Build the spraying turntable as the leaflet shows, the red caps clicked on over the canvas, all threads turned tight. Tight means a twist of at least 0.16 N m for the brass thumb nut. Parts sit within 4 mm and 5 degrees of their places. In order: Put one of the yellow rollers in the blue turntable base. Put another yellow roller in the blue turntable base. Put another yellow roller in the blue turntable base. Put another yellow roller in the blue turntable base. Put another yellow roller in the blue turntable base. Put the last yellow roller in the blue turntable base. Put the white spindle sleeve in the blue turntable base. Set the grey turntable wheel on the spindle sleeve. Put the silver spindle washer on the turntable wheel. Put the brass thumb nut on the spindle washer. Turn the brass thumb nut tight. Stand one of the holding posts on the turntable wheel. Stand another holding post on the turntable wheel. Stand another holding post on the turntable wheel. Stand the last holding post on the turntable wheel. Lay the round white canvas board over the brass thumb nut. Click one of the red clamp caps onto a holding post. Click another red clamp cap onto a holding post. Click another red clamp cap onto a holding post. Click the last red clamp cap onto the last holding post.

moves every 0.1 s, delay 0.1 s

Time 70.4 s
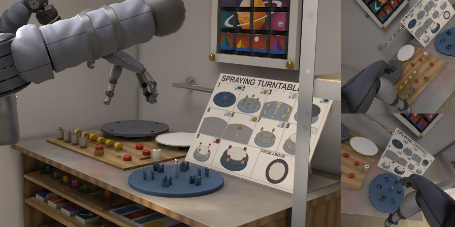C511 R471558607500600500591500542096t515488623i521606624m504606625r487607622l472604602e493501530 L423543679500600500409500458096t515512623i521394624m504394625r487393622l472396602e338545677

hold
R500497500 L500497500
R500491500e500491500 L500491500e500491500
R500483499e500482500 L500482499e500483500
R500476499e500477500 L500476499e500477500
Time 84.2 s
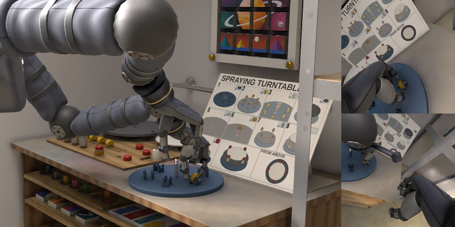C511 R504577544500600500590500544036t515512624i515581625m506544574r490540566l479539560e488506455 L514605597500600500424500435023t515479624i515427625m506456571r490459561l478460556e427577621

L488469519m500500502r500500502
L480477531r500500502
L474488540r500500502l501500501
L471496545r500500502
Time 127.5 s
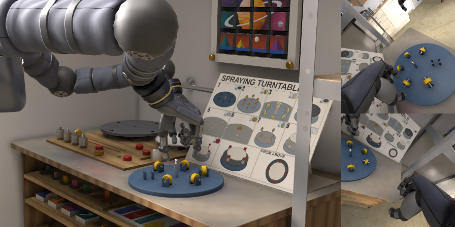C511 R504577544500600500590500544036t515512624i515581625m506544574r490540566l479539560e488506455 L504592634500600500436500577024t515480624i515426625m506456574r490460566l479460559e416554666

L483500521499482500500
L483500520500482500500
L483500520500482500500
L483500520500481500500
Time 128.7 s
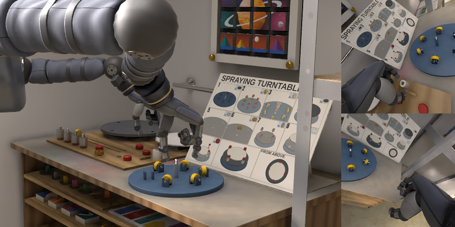C511 R504577544500600500590500544036t515512624i515581625m506544574r490540566l479539560e488506455 L482592661501600500400501503024t515480624i515426625m506456574r490460566l479460559e380548678

L482500521501482501500
L482500521500481501500
L482500521500481500500
L481500523500482500500
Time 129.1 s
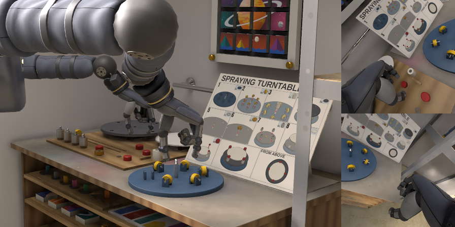C511 R504577544500600500590500544036t515512624i515581625m506544574r490540566l479539560e488506455 L474592671500600500403500474024t515480624i515426625m506456574r490460566l479460559e372543680

L480500524500482500500
L479500524500482501500
L478500526500482501500
L477500527501483500500
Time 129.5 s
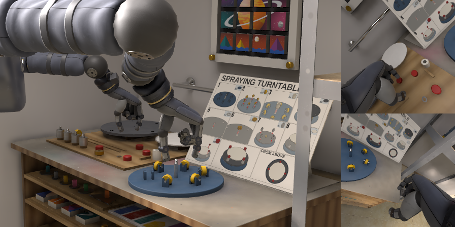C511 R504577544500600500590500544036t515512624i515581625m506544574r490540566l479539560e488506455 L466592680500600500412500452024t515480624i515426625m506456574r490460566l479460559e364537681

L480501524501488500500e489471506
L483500519e494461508
L485500517500498501500e494464506
L487500515500498500500e491484500
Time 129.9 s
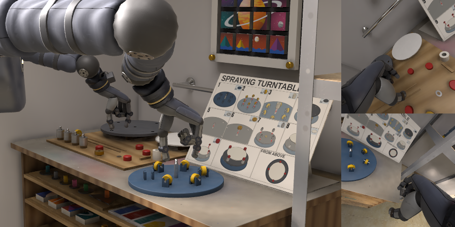C511 R504577544500600500590500544036t515512624i515581625m506544574r490540566l479539560e488506455 L456592691500600500422500437024t515480624i515426625m506456574r490460566l479460559e359524684

L482500522e479513490
L471500533e467529481
L464500541
L464500542
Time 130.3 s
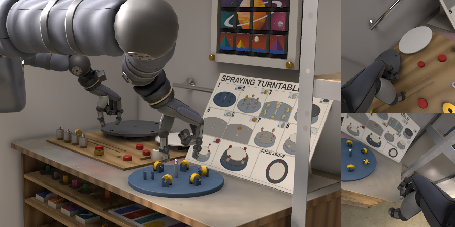C511 R504577544500600500590500544036t515512624i515581625m506544574r490540566l479539560e488506455 L446592703500600500423500436024t515480624i515426625m506456574r490460566l479460559e351526680

L466500541
L467499541e485511487
L466500541500500501500e490512489
L466501540
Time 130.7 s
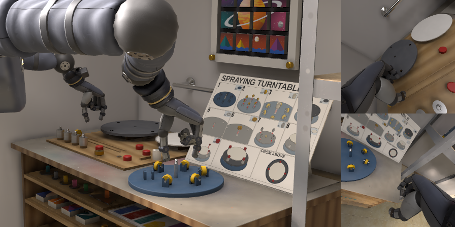C511 R504577544500600500590500544036t515512624i515581625m506544574r490540566l479539560e488506455 L431592721501600500423500436024t515480624i515426625m506456574r490460566l479460559e341532672

L468506538
L471514534
L480518523
L491519510
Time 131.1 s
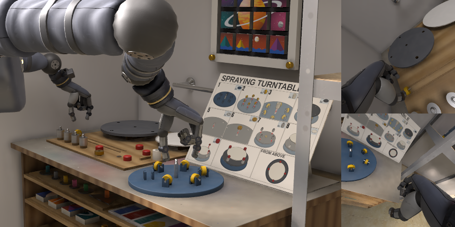C511 R504577544500600500590500544036t515512624i515581625m506544574r490540566l479539560e488506455 L419595736500600499423500436024t515480624i515426625m506456574r490460566l479460559e339535671

L498514502
L500506500
hold
hold
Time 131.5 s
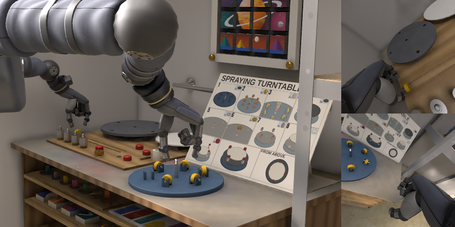C511 R504577544500600500590500544036t515512624i515581625m506544574r490540566l479539560e488506455 L416601738500600500423500436024t515480624i515426625m506456574r490460566l479460559e340536671

L500503497
L499507494
L498511494
L499514496e500502499
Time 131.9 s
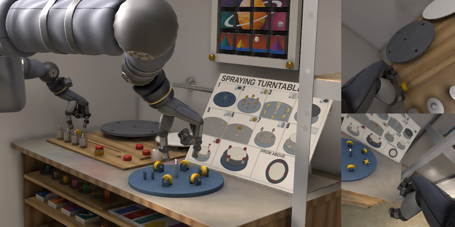C511 R504577544500600500590500544036t515512624i515581625m506544574r490540566l479539560e488506455 L416603737500600500423500436024t515480624i515426625m506456574r490460566l479460559e340537670

L500513498e501501500
L500509499e501501500
L500505500
hold
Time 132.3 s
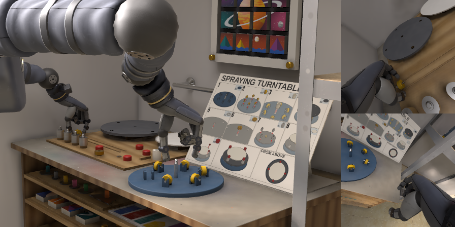C511 R504577544500600500590500544036t515512624i515581625m506544574r490540566l479539560e488506455 L416608736500600500423500436024t515480624i515426625m506456574r490460566l479460559e340538670

hold
Lt500496500i500504500
Li500505500
Lt500496500i500505500
Lt500497500i500505500
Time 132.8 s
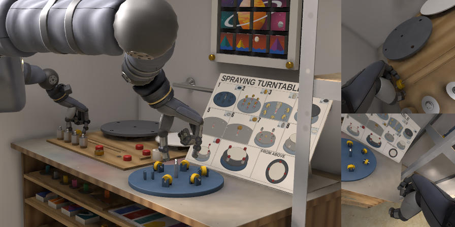C511 R504577544500600500590500544036t515512624i515581625m506544574r490540566l479539560e488506455 L416608736500600500423500436021t515478624i515428625m506456574r490460566l479460559e340538670

Lt500497500i500505500
Lt500497500i500505500
Lt500497500i500505500
Lt500499500i500501500
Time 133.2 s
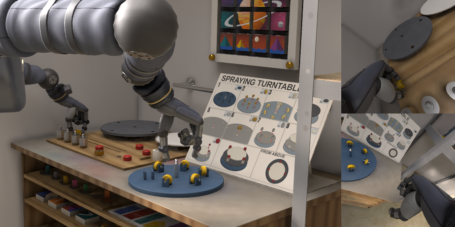C511 R504577544500600500590500544036t515512624i515581625m506544574r490540566l479539560e488506455 L416608736500600500423500436014t515474624i515435626m507456574r490460566l479460559e340538670

Lt500497500i500505499
Lt500493498i501509497m500500498r500499498l500500498
L500498500t501489497i502512496m500500497r500500497
L500491500i502510497m500500497r500500497l501500497
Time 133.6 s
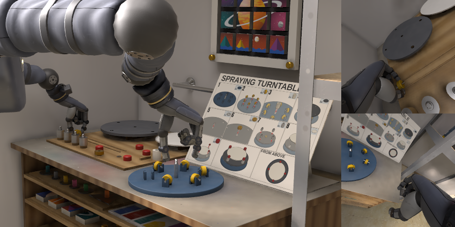C511 R504577544500600500590500544036t515512624i515581625m506544574r490540566l479539560e488506455 L416608736500600500423500436012t515474624i515437625m507456573r490460565l479460558e340538670

L500482499t501487497i501510497m500500497r500500497
L503471493i501510497m500500497r500500497l501499498
L507463486t501488497m500500497r500500497l500500498e491499494
L514468473e493508491
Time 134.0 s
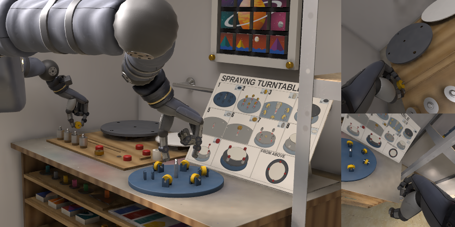C511 R504577544500600500590500544036t515512624i515581625m506544574r490540566l479539560e488506455 L417598734500600500423500436012t515473624i515437625m507456569r490460561l479460555e338536669

L521480461m500500497r500499497l500500498
L525491455
L525498453
L525500453m500500497r500499498l500499498
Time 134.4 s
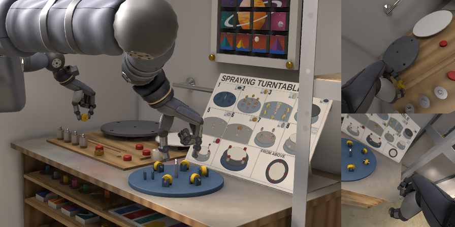C511 R504577544500600500590500544036t515512624i515581625m506544574r490540566l479539560e488506455 L426591717500600500424500436012t515473624i515437625m507456566r490459558l479460553e336539666

L526500453
L526500453e509503505
L526500453m500499499r499499499l500499499e513502508
L525500453e517502511
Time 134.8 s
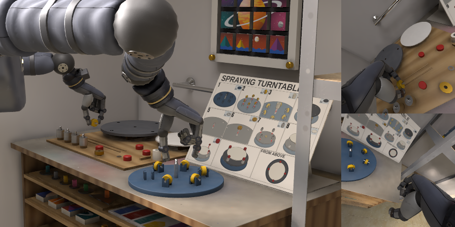C511 R504577544500600500590500544036t515512624i515581625m506544574r490540566l479539560e488506455 L436591699500600500424500436012t515473624i515437625m507456563r490458557l478459552e338542666

L524500455
L522500460500505500500
L519499466500510500500
L516500470499514500500
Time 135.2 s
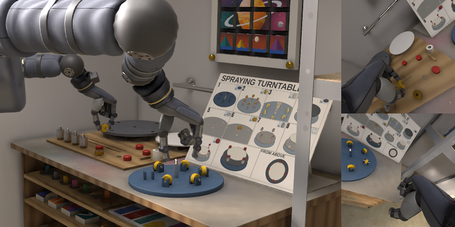C511 R504577544500600500590500544036t515512624i515581625m506544574r490540566l479539560e488506455 L448591677500600501420500440012t515473624i515437625m507455563r490458556l478458551e347542672

L514500473499517499500
L513500476499519499500
L513500477499519500500
L512500478500518500500
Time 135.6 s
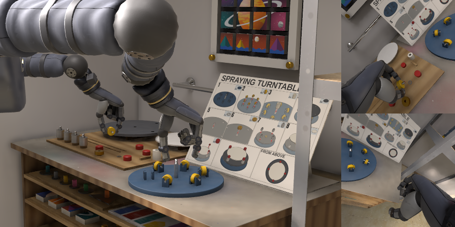C511 R504577544500600500590500544036t515512624i515581625m506544574r490540566l479539560e488506455 L454591666500600500407500462012t515473624i515437625m507455563r490458556l478458551e352540675

L511500479500518500500
L511499479499519500500
L511499480499519499500
L511500480500518499500
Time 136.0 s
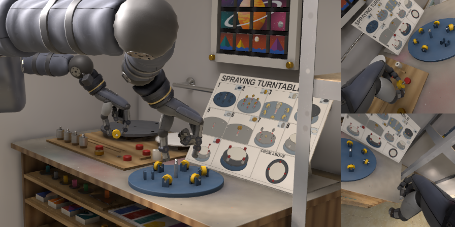C511 R504577544500600500590500544036t515512624i515581625m506544574r490540566l479539560e488506455 L458591657499600500401499486012t515473624i515437625m507455563r490458556l478458551e358537679

L510500480500518500500
L510500481499518500500
L510500481499518500500
L510500480500519500500
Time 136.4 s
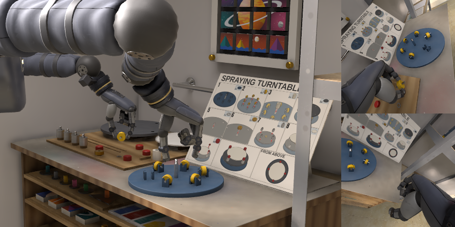C511 R504577544500600500590500544036t515512624i515581625m506544574r490540566l479539560e488506455 L463591648500600500402500517012t515473624i515437625m507455563r490458556l478458551e364539680

L510499481500519500500
L510499481500518500500
L510500481500518500500
L510500481500518500500
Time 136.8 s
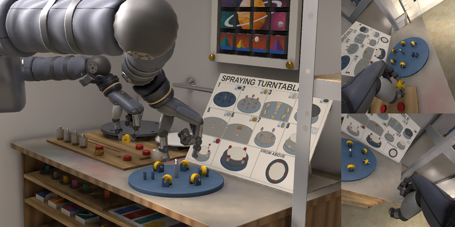C511 R504577544500600500590500544036t515512624i515581625m506544574r490540566l479539560e488506455 L468591639500600500410499544012t515473624i515437625m507455563r490458556l478458551e372545679

L510500481499518500500
L510500480499519500500
L510500480500519499500
L511499480500518499500
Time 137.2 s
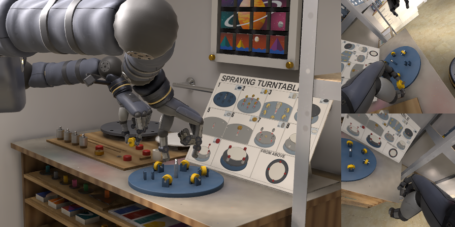C511 R504577544500600500590500544036t515512624i515581625m506544574r490540566l479539560e488506455 L473591631500600500427500568012t515473624i515437625m507455563r490458556l478458551e382551677

L511499479500518500500
L511500478500518500500
L511501478500518500500
L511501478500518500500
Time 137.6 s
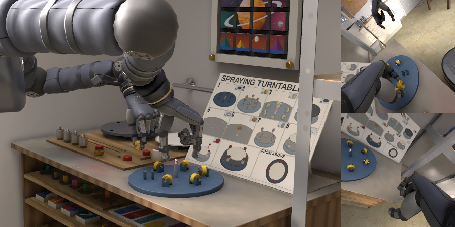C511 R504577544500600500590500544036t515512624i515581625m506544574r490540566l479539560e488506455 L477591622500600500446500584012t515473624i515437625m507455563r490458556l478458551e394556673

L512503477500518500500
L512508476500518500500
L511513478500517500500
L507516486500512500500
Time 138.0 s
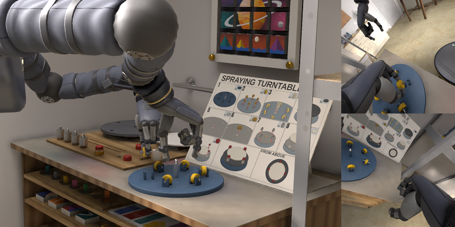C511 R504577544500600500590500544036t515512624i515581625m506544574r490540566l479539560e488506455 L483594611500600500474500597012t515473624i515437625m507455563r490458556l478458551e407559667

L503517494500506500500
L500511499
hold
hold
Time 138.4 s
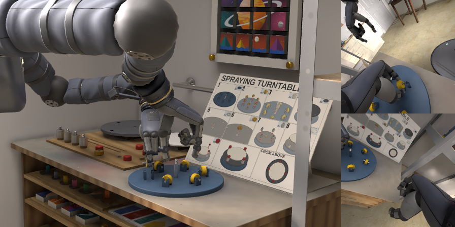C511 R504577544500600500590500544036t515512624i515581625m506544574r490540566l479539560e488506455 L484599608500600500483500598012t515473624i515437625m507455563r490458556l478458551e412561663

hold
L501502499500499500500
L501504498
L500509499
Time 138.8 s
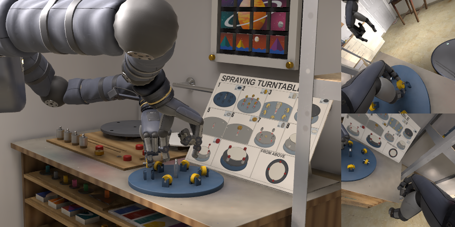C511 R504577544500600500590500544036t515512624i515581625m506544574r490540566l479539560e488506455 L484600608500600500482500598012t515473624i515437625m507455563r490458556l478458551e411561663

L500512500
L500513500
L500512500
L500508500
